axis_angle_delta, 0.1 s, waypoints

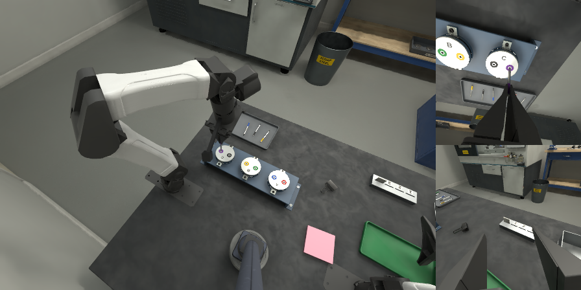R 283 -368 128, 80 53 -27, 58 -80 14, 75. L 220 211 115, 26 1 -97, -4 100 0, 4. Camera -99 36 633, 48 28 -83, 51 -86 0

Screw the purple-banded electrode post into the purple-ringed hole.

right position: 0.0 0.0 0.0; rotation: -0.38 0.17 -0.91 0.1
left position: 0.0 0.0 0.0; rotation: 0.00 0.02 -1.00 24.6; gripper: 0.0
